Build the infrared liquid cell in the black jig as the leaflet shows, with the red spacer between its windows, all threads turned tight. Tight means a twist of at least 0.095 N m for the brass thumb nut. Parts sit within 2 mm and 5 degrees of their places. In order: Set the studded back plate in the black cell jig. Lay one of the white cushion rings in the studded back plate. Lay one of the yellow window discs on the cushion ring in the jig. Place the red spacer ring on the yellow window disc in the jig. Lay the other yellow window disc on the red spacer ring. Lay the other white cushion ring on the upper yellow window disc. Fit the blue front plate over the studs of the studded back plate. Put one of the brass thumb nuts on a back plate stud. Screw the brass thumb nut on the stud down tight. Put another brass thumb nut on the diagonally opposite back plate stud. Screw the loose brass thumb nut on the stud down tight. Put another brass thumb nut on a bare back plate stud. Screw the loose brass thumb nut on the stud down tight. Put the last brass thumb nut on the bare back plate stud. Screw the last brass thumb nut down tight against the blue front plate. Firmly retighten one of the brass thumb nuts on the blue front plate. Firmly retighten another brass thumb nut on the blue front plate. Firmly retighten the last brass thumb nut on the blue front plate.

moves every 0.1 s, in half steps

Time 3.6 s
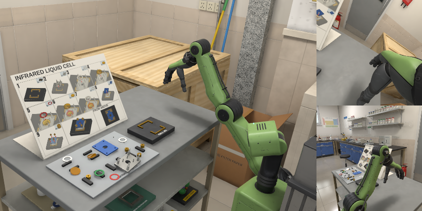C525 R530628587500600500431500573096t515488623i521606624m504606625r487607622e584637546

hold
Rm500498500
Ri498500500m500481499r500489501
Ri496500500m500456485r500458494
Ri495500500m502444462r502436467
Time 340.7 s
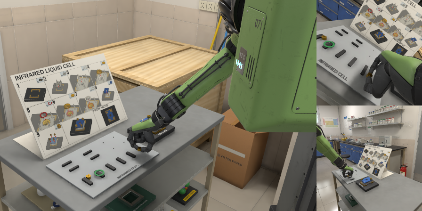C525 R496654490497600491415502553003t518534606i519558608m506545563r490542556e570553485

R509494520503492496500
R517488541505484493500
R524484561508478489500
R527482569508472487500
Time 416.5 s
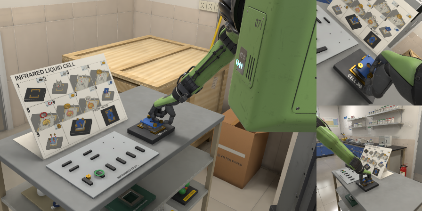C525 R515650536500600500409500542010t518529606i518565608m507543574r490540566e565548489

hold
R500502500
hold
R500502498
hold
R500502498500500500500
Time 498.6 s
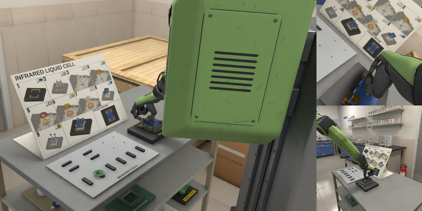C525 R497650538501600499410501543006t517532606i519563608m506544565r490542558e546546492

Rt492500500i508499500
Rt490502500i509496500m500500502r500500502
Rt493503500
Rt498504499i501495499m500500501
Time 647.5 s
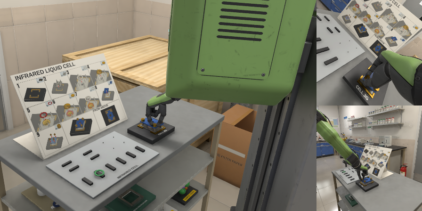C525 R509646528500600500406500535002t514535625i515562626m507543575r490541566e555540485

Rt501500499i501495500
Rt501508498i501495498m500500499
Rt502515495i502489495m500500497r500500497
Rt502521493i502484493
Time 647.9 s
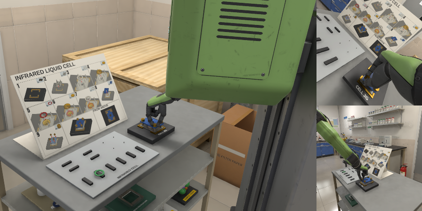C525 R509646528500600500406500535001t515536625i516560625m507544573r490541564e555540485

Rm500500497r500500497
Rt502519493m500500497r500500497
Rm500500497
Rm500500497r500500497
hold
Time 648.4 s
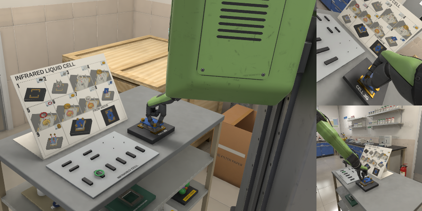C525 R509646528500600500406500535000t514537624i516560625m507544569r490541560e555540485

Rt503518493m500500497r500501497
hold
Rm500500497r500501498
hold
Rm500500497r500501498
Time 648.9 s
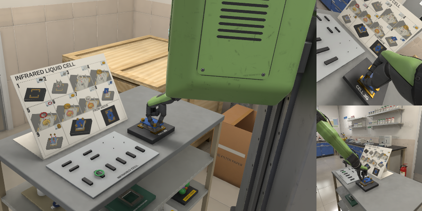C525 R509646528500600500406500535000t514537624i516560625m507544565r490542557e555540485

hold
hold
Rm500501499
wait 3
Rt502512496i502488496m500500501r500500501
Rt500498500i500502500m500500502r500499502
Rt499495500i501505500m500499503
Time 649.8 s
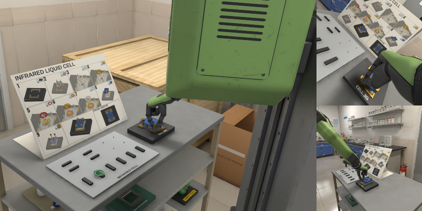C525 R509646528500600500406500535003t514535625i516561625m507545564r490542557e555540485

Rt495497500i504504500r500499502
Rt491501500i508500500m500500502r500500502
Rt489505500i510496500m500500502r500500502
Rt493507500i508494500m500500502r500500502
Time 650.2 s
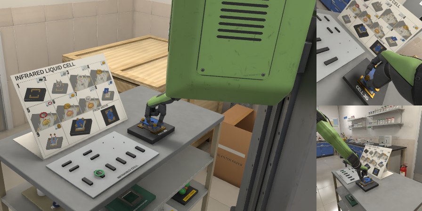C525 R509646528500600500406500535002t504536625i525562625m507544567r490542559e555540485

Rt500509499i502492499m500500502
Rt509513498i496487497
Rt513515496i493484494r500500501
Rt515510498i495489496m500500501
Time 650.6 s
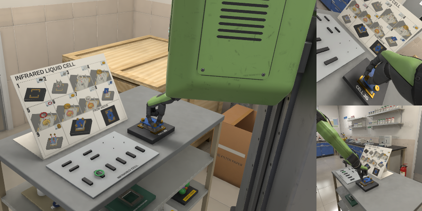C525 R509646528500600500406500535000t505541624i523556625m507544568r490542561e555540485

Ri496490496
Rt515511497
Rt515513496i497488495
Rt515514495i497487494
Rt515515494r500500501
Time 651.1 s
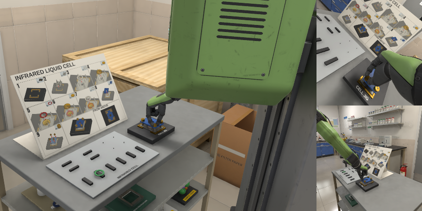C525 R509646528500600500406500535000t505540624i521557625m507544569r490542561e555540485

Rt516516494i498486494
Rt516517494
Rt516517494i499486494
Rt511497501i496504500
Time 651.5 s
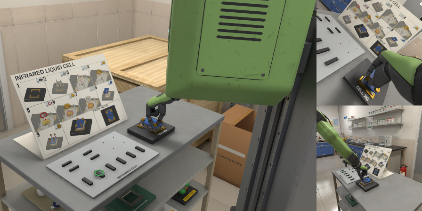C525 R509646528500600500406500535000t504539623i519556625m507544569r490542562e555540485

Rt511494501i496507500
Rt510493501i497507500m500500501
Rt503496500i501504500
Rt495500500i506501500
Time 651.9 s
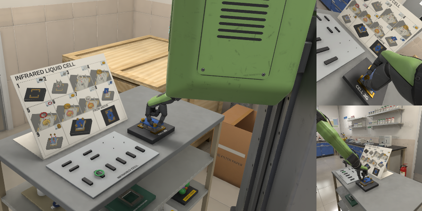C525 R509646528500600500406500535006t513533624i516564625m507544570r490542562e555540485

Rt489504500i510497500
Rt489506500i510495500
Rt495508500i505493500
Rt505511499i498489498
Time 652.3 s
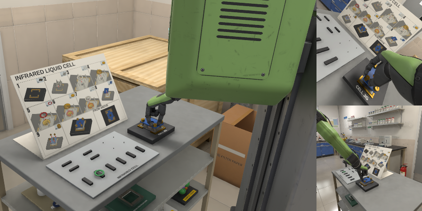C525 R509646528500600500406500535000t503539624i527558625m507544570r490542562e555540485

Rt513515497i495485495
Rt514515496i495485494
Rt515509498i496490496
Rt515510498i496489496
Rt514511497i495488495
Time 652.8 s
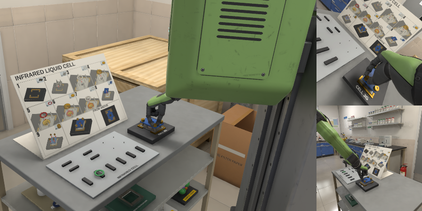C525 R509646528500600500406500535000t506541624i523556625m507544570r490542562e555540485

Rt514513495i496487494
Rt515514495
Rt515516494
Rt513516494i499484494
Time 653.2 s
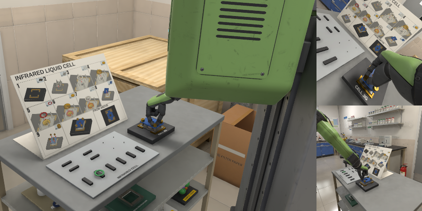C525 R509646529500600500406500535000t509541624i519558625m507544570r490542562e555540485

Rt512516493
hold
Rt507508496i501489495
Rt503494501i500502499
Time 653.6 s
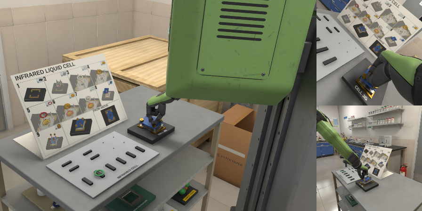C525 R509646529500600500406500535000t513547621i516556624m507544570r490542562e555539485

Rt502485504i499509501
Rt502486503
hold
hold
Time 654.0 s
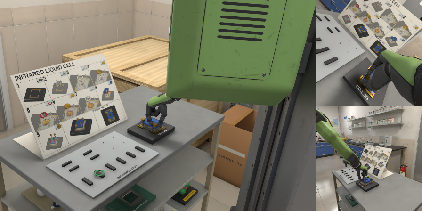C525 R509646528500600500406500535007t515532624i515564625m507544570r490542562e555540485

Rt500499500
hold
Rt500499500i500499500m500500502r500499502
Rt500499500m499499504r500499504
Rr500499504
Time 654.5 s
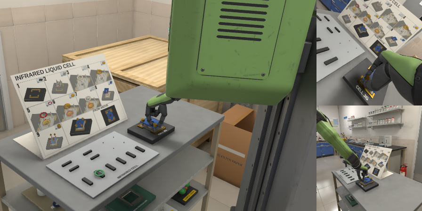C525 R509646528500600500406500535007t515531624i515564625m507544572r490541564e555540485

Rt500504500i500496500
Ri500496500m500500501
Ri500495500
Rt500499500
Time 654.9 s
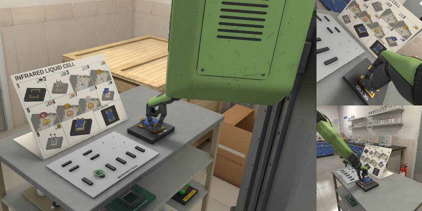C525 R509646528500600500406500535003t515534624i515560626m506543574r490540566e555540485

Rt501510497i502489497m500500499r500500499
Rt503521492i504479491m500500497r500500497
Rt504530487i506471486
Rm500500497r500500497
Rt504529487i505472486m500500497r500500497
Rm500500497
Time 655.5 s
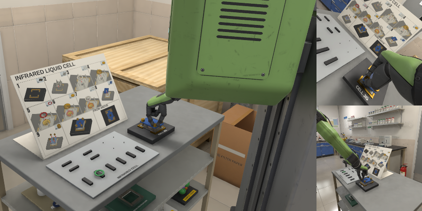C525 R509646528500600500406500535000t514536624i516558625m506543570r490541562e555540485

Rm500500497r500500497
Rm500500497r500500497
hold
Rm500500497r500501497
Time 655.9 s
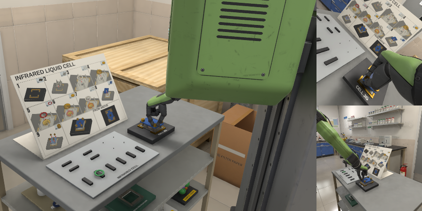C525 R509646528500600500406500535000t514536624i516558625m507544566r490541558e555540485

hold
hold
Rm500501498r500501499
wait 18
R500500500500502500500
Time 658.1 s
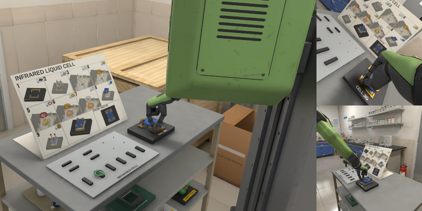C525 R509646528500600500406500535001t514536624i516558625m507545563r490542556e555540485

R500502502500504500500
R500502502500506500500
hold
hold
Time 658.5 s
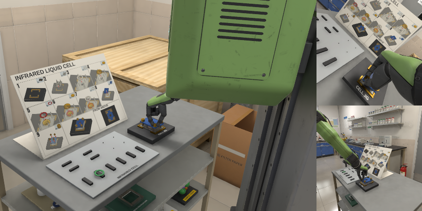C525 R509646528500600500408500538001t514535624i516558625m507545563r490542556e555540485

Rt503522491i504479490r500501500
Rt501508498i501493498r500501500
Rt500499500i500501500r500499500
Rt500498500i500502500r500499500
Rt500497500i500503500
Rt500497500i500504500
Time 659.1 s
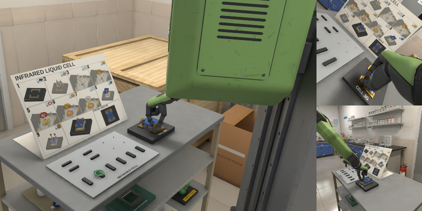C525 R509646528500600500408500538005t514532624i516560625m507545563r490542556e555540485

Rt500491500i499511500m500500502r500499504
R500500498t501493500i499513500m500499507r500498506
Ri499512500m500499505r500499508
Ri499508500m500500506r500499506
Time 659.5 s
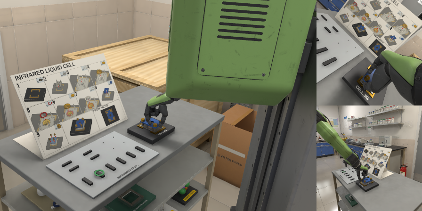C525 R509646528500600500408500538018t515525624i515571625m507544568r490540562e555540485

Ri499504501m500500505r500500504
hold
Ri499501501m500500503
Ri500500501
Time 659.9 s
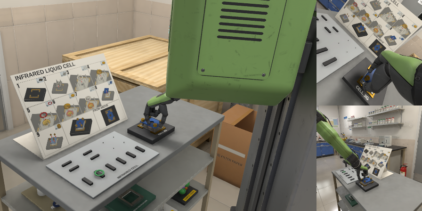C525 R509646528500600500408500538019t515524624i514574626m507544574r490540566e555540485

Ri500499500
Ri500498500
Ri500498500
Ri500498500
Ri500498500
Ri500497500
hold
Ri501496500
hold
hold
Ri500496499
Ri500496499
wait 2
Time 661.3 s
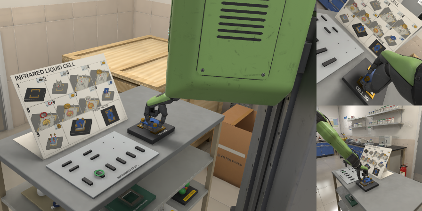C525 R509646528500600500408500538017t515524624i515569625m507544574r490540566e555540485

hold
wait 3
R503498496500492500500
R505496497502488500500i500499500
hold
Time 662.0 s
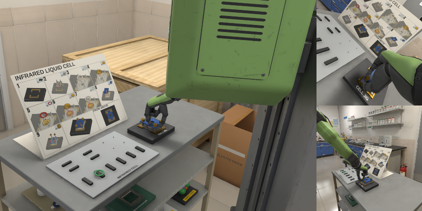C525 R509646528500600500406500534016t515524624i515568625m507544574r490540566e555540485

R502496498500494500500i500501500
hold
R500498498500496500500i500501500
hold
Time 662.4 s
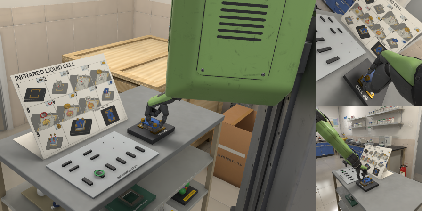C525 R509645528500600500405500531017t515524624i515569625m507544574r490540566e555539485

R500500500500500500500
hold
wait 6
Rt500504500i500496500
hold
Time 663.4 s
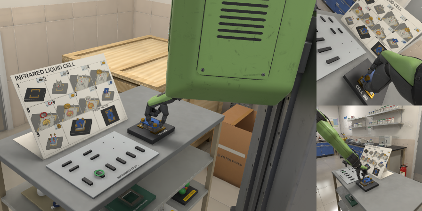C525 R509645528500600500405500531014t515526624i515567625m507544574r490540566e555539485

Rt500504500
Rt500504500i500496500
Ri500496500
Rt500503500
